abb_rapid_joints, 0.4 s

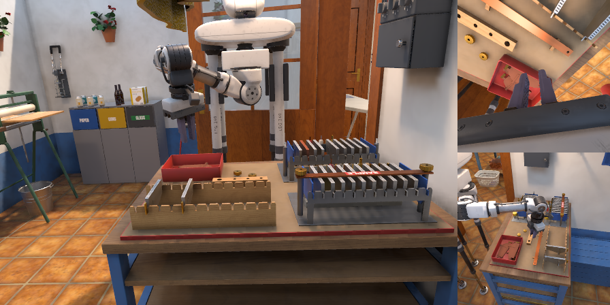R joints 64 114 -93 87 117 -98 -22, 724 -176 189, -17 0 -99, 69 -71 -12, 18. Torso joints 682. Base. Camera 1578 -3 391, -96 -6 -29, -5 100 -5
MoveAbsJ [63.9,113.7,-93.0,87.1,117.3,-97.6,-22.2], vmax, fine, tool0;
g_MoveTo 17.8;
Set_torso [681.8];
Set_base [0.0,0.0,0.0];

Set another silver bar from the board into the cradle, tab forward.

MoveAbsJ [50.8,108.2,-97.2,69.9,110.2,-91.5,8.1], vmax, fine, tool0;
Set_base [0.1,0.0,0.0];
